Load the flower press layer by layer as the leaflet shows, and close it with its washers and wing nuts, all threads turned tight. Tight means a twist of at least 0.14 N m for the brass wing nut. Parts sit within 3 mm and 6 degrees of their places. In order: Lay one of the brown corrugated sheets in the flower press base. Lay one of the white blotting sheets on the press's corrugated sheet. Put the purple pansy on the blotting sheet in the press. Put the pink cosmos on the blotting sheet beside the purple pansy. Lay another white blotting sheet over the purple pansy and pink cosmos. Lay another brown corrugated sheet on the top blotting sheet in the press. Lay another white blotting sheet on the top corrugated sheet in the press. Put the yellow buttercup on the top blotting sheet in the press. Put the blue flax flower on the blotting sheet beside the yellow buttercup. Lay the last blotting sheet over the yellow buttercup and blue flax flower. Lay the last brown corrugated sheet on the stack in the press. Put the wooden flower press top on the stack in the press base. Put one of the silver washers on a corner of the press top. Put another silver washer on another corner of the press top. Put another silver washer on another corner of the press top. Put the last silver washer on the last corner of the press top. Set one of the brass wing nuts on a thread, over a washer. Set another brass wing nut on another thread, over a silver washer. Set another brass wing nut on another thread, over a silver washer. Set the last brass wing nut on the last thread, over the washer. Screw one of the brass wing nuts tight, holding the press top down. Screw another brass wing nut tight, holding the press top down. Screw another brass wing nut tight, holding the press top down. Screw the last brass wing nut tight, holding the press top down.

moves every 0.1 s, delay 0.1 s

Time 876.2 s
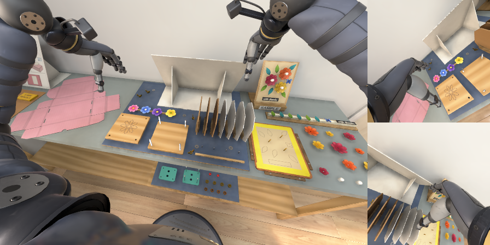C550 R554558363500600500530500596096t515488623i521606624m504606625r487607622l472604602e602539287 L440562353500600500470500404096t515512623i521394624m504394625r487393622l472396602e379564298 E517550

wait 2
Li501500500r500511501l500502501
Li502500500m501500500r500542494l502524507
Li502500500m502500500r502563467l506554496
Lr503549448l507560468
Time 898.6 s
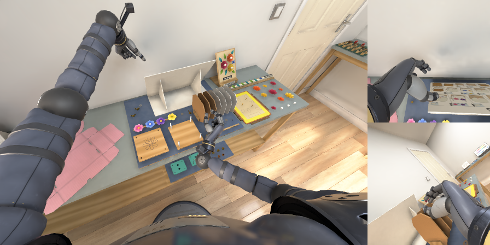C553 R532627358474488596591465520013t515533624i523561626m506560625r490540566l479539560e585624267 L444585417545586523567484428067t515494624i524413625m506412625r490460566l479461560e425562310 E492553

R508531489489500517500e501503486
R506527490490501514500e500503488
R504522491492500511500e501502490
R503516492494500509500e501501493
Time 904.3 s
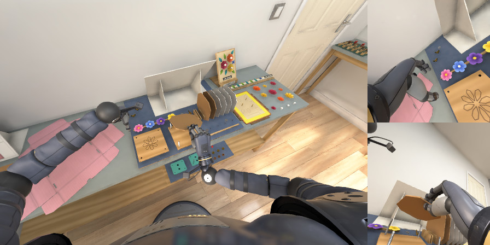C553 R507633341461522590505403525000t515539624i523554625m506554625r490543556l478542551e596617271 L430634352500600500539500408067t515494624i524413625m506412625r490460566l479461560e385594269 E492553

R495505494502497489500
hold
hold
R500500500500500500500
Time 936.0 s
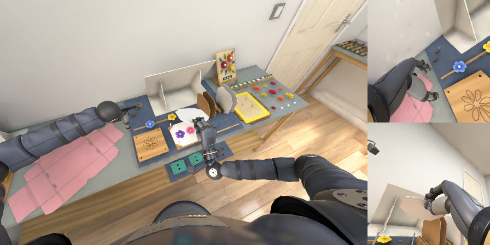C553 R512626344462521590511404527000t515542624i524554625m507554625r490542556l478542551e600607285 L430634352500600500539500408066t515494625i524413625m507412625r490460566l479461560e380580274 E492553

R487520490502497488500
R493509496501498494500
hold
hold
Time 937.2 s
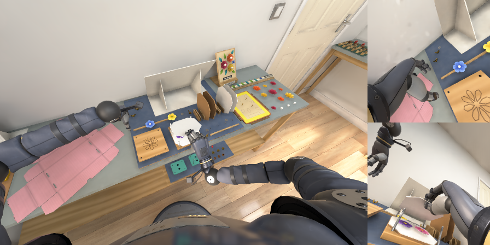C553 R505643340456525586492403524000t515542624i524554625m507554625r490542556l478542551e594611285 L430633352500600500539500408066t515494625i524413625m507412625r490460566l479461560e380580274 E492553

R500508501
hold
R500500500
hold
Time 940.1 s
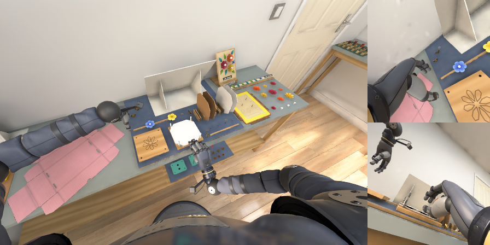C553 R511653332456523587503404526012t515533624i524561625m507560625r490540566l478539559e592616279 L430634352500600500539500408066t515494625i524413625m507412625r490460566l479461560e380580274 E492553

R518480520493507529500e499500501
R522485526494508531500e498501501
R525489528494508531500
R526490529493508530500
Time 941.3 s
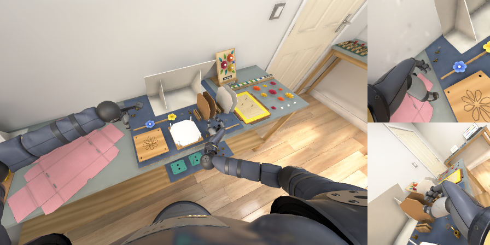C553 R538643363473501596595487527012t515533624i524561625m507560625r490540566l478539559e591617279 L430634352500600500539500408066t515494625i524413625m507412625r490460566l479461560e380580274 E492553

R493504526498502506500e483502512
R492501520
R495499511
hold
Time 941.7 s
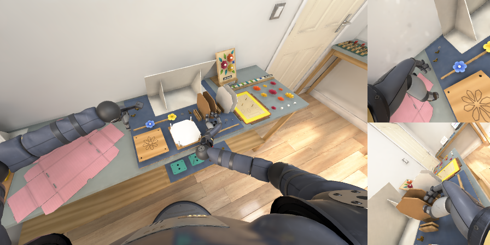C553 R536645373476500597597500524012t515533624i524561625m507560625r490540566l478539559e584618283 L430634352500600500539500408066t515494625i524413625m507412625r490460566l479461560e380580274 E492553

hold
hold
Rt500504500i499497500m500496500
Rt500505500i499496500
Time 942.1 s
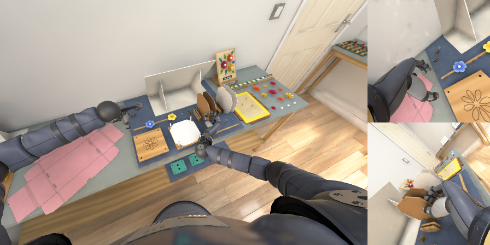C553 R535645374476500597597500524012t515533624i524561625m507560625r490540566l478539559e583618284 L430633352500600500539500408066t515494625i524413625m507412625r490460566l479461560e380580274 E492553

Rt500505500i500496500m500495500
Rt500505500i500496500m500495500
Rt500504500i500496500m500495500
Rt499500500i500495500m499500500
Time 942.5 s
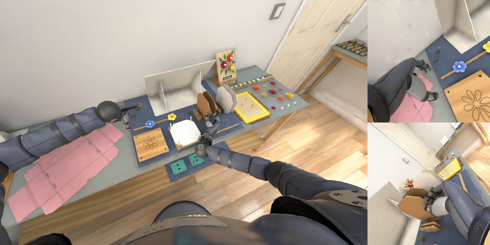C553 R536645374476500597597500524003t515538625i524556625m507555625r490540566l478539559e583618284 L430633352500600500539500408066t515494625i524413625m507412625r490460566l479461560e380580274 E492553

Rt500503499i500499500m499498499
Rt501509497i499498499m499496498r500500499l501500499
Rt501515495i499496498m500493497r500500497l501500497
Rt501517494i498494497m500492496
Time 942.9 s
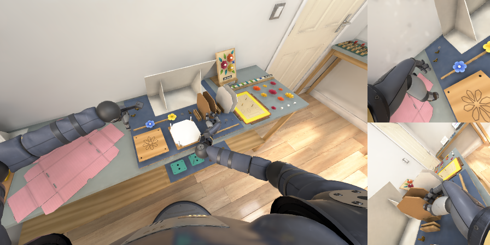C553 R536645374476500597597500524000t515539625i524554626m506555626r490540565l479539559e583618284 L430634352500600500539500408066t515494625i524413625m507412625r490460566l479461560e380580274 E492553

R500499500r500500497l501500497
R501491497r500500497
R502481495t501515495l501501498
R504469492r499500497l500500498
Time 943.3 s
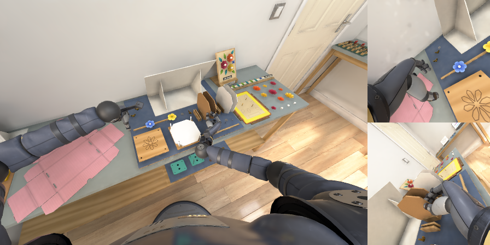C553 R536643374476501597597500524000t515540624i523554625m507554625r491540562l479539556e584617284 L430634352500600500539500408066t515494625i524413625m507412625r490460566l479461560e380580274 E492553

R504459489501499499500e521489501
R496459484502498492500r500501497l500500498e518489503
R487466480504496483500
R480480477505495476500
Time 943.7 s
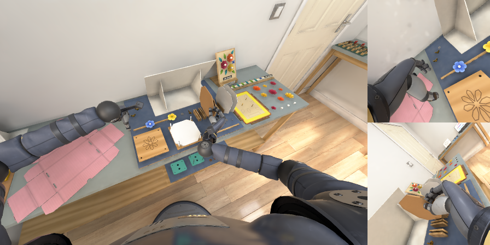C553 R535626368474501597596491526000t515540625i523555625m507554625r490541558l479539553e592613284 L430633352500600500539500408066t515494625i524413625m507412625r490460566l479461560e379580274 E492553

R476491475506494472500r499501498l500501499
R474498474507494470500
R474500475507493470500e500497504
R475502477506493470500r500502499l500501499e501496505
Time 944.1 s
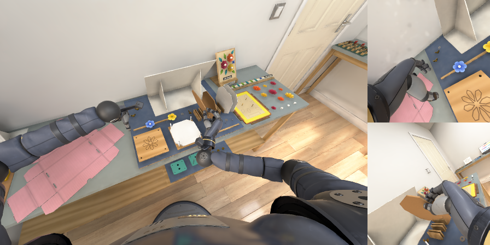C553 R526623358468505595584456531000t515540625i523555625m507554625r490542557l479540552e593613284 L430633352500600500539500408066t515494625i524413625m507412625r490460566l479461560e380580274 E492553

R478505479506493470500e502496504
R480509480506494470500e503496502
R482512481506494470500e503496503
R483515483506493470500
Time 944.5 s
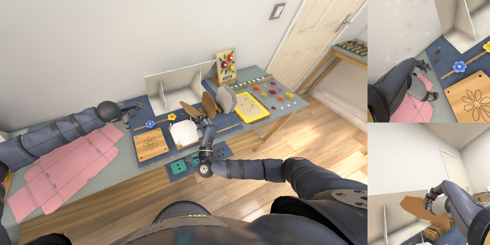C553 R516625349463513592553422532000t515540625i523555625m507554625r490543556l478541551e594611285 L430634352500600500539500408066t515494625i524413625m507412625r490460566l479461560e380580274 E492553

R483516484506493471500
R485515486505494474500
R487514488504495477500
R491510491503496483500e502495505
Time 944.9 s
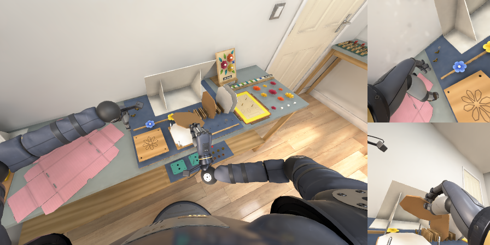C553 R509632342462521590513405528000t515540625i523555625m507554625r490543556l478541551e595610286 L430634352500600500539500408066t515494625i524413625m507412625r490460566l479461560e380580274 E492553

R494506494502497489500
R497503497501498494500
hold
hold
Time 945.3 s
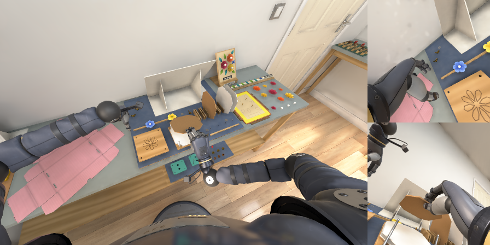C553 R506636339462526589493403525000t515540625i523555625m507554625r490543556l478541551e596608287 L430634352500600500539500408066t515494625i524413625m507412625r490460566l479461560e380580274 E492553

hold
R500506500501498499500
R501513500502496496500
R500519501502496496500
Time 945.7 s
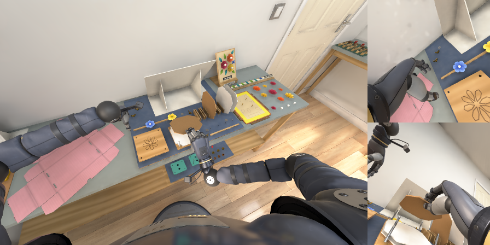C553 R506637339461525589491403524000t515540625i523555625m507554625r490543556l478541551e596608288 L430634352500600500539500408066t515494625i524413625m507412625r490460566l479461560e380580274 E492553

R499522502
R499521501500499499500
R499515501
hold
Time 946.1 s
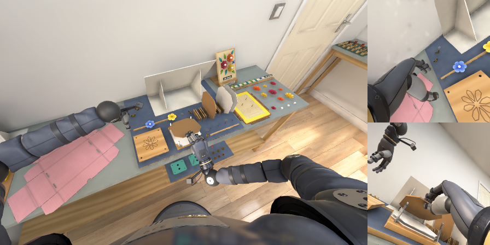C553 R506646339459525588487403522000t515540625i523555625m507554625r490543556l478541551e593610287 L430634352500600500539500408066t515494625i524413625m507412625r490460566l479461560e380580274 E492553

R500502500
hold
hold
R500500500t501511496i500495498m499494497
Rt500504499i500498499m500498499
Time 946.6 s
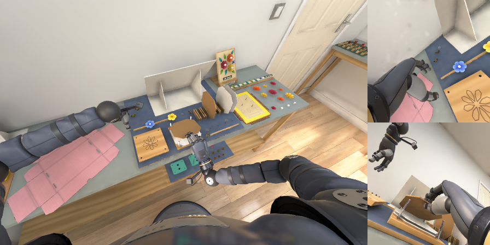C553 R505647340459525588487403522000t515540625i523555625m507554625r490543556l478541551e592611287 L430634352500600500539500408066t515494625i524413625m507412625r490460566l479461560e380580274 E492553

Rt500499500i500501500m500501500
Rt500498500i499502500m500502500
Rt500497500i500503500m500503500
Rt500496500i500504500m500504500
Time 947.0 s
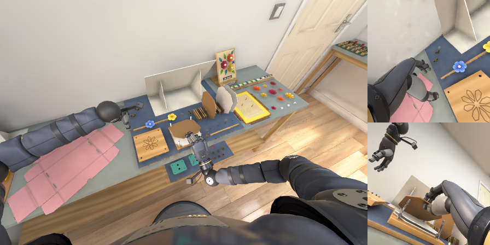C553 R505647340459525588487403522004t515538625i523557625m507556626r490543556l478541551e592611287 L430634352500600500539500408066t515494625i524413625m507412625r490460566l479461560e380580274 E492553

Rt500495500i500504500m500504500r500498503l500500503
Ri500502500r500499503l500499503
Rr500498506l501498506
Rr500499504l500499504
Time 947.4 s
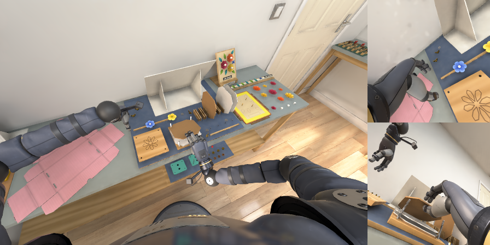C553 R505647340459525588487403522013t515533625i523561625m507561626r490542560l478540554e592611287 L430634352500600500539500408066t515494625i524413625m507412625r490460566l479461560e380580274 E492553

R500501500l500500503
Rr500500502l500500502
R500501500r500500502
R500503499r500500502
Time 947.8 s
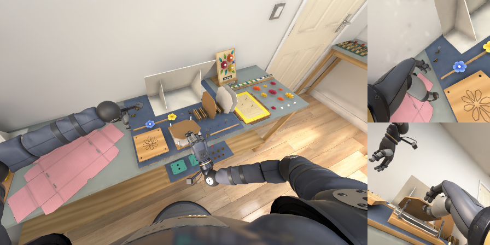C553 R506647340459525588487403522013t515533625i523561625m507561626r490541563l478540558e592611287 L430634352500600500539500408066t515494625i524413625m507412625r490460566l479461560e380580274 E492553

R501506498r500500502l501500501
R501510497
R502513495l501500501e493505499
R503513492r500499501
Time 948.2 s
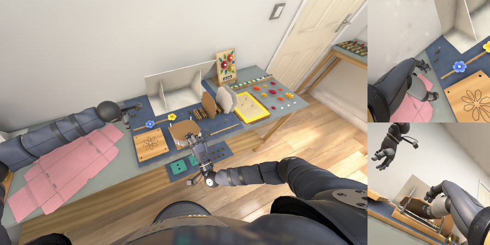C553 R506651338459525588487403522013t515533625i523561625m507561626r490541565l479539559e590613286 L430634352500600500539500408066t515494625i524413625m507412625r490460566l479461560e380580274 E492553

R504510491
R506507486
R510503484500501502500
R520497490499502508500
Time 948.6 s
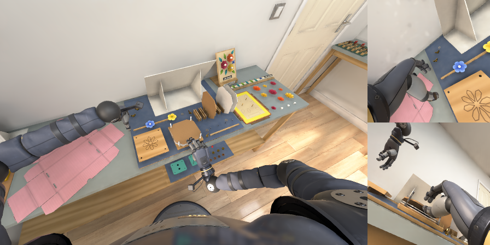C553 R508655334459525588487403522013t515533625i523561625m507561626r490540566l479539559e591614284 L430634352500600500539500408066t515494625i524413625m507412625r490460566l479461560e380580274 E492553

R530492499497503516500
R540488508495505524500e515494495
R546486514494507529500e516492495
R549485518493507530500e517491494
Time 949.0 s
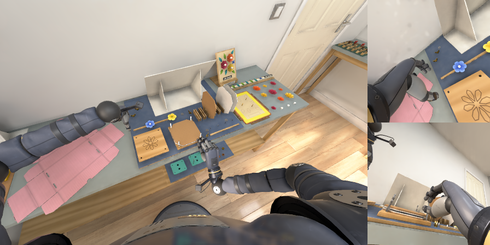C553 R522650334458519589515405527013t515533625i523561625m507561626r490540566l479539559e596613281 L430633352500600500539500408066t515494625i524413625m507412625r490460566l479461560e380580274 E492553

R549486519493507531500e517490494
R547488523493507531500
R544491528493508531500
R541495534493508531500
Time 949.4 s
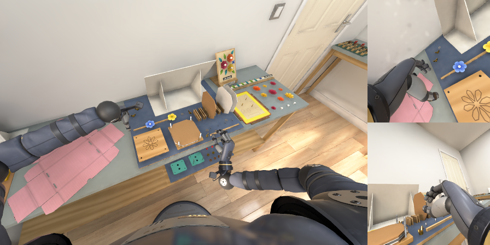C553 R543645344461510591558425533013t515533625i523561625m507561626r490540566l479539559e603609278 L430634352500600500539500408066t515494625i524413625m507412625r490460566l479461560e380580274 E492553

R539498539493507532500
R538501544493507531500e503493508
R536503546493507531500e501493511
R533503548493507530500
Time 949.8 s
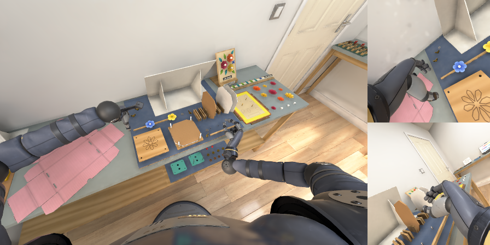C553 R562644364469502595590469530013t515533625i523561625m507561626r490540566l479539559e606605280 L430634352500600500539500408066t515494625i524413625m507412625r490460566l479461560e380580274 E492553

R529503547494507527500
R516502543495505519500
R503501537497502511500
R495500529498501505500e486501516
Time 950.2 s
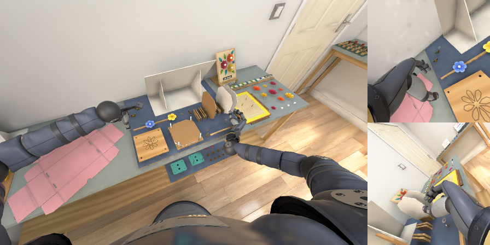C553 R570645381475499597597498525013t515533625i523561625m507561626r490540566l479539559e604604284 L430633352500600500539500408066t515494625i524413625m507412625r490460566l479461560e380580274 E492553

R492500521
R495500511
R498500503
hold
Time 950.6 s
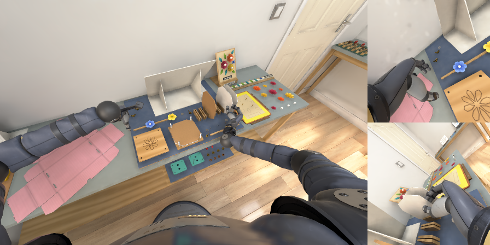C553 R568645388476500597597501524013t515533625i523561625m507561626r490540566l479539559e599605289 L430634352500600500539500408066t515494625i524413625m507412625r490460566l479461560e380580274 E492553

hold
R502500500
R503500501500500499500
hold
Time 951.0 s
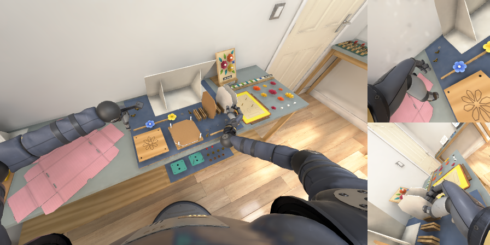C553 R568645388476500597597500524013t515533625i523561625m507561626r490540566l479539559e599605289 L430634352500600500539500408066t515494625i524413625m507412625r490460566l479461560e380580274 E492553

hold
hold
Rt500507500i500496501m500494500
Ri500496501
Rt500507500i500494500m499494500
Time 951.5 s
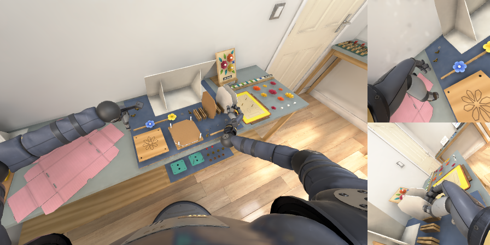C553 R569645388476500597597500524008t515536625i523559626m507558626r490540566l479539559e600605289 L430634352500600500539500408066t515494625i524413625m507412625r490460566l479461560e380580274 E492553

Rt500506499i500492499m499494499
R501494499t500506498i500496499m500497499
R502485496t501511496i499495498m500495497r500500498l500500498
R503473493t502517493i498494497m499494496r500500497
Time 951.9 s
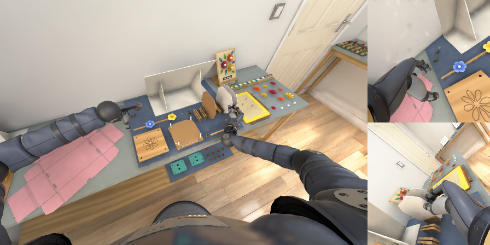C553 R569643388476500597597500524000t515540625i524554626m506553626r490540566l479539559e600604288 L430634352500600500539500408066t515494625i524413625m507412625r490460566l479461560e380580274 E492553

R503461492t502515494r500500497l501500497
R501450491501499499500i499493497m499493497r500500497e525476497
R497443490501499497500i499492497m500493497r500500497l501500498e524474498
R487446485502498492500r500500497l500500498e517480498
